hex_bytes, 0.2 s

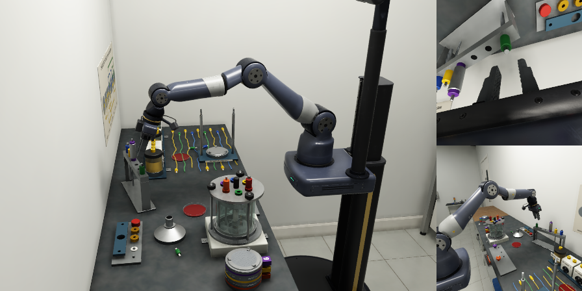R -275 626 1397, -34 94 -6, 17 0 -99, 30. Base. Camera 1713, 0 39 92, 100 0 0

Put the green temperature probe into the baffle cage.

84F8038CE81A8107F6BAB800800800
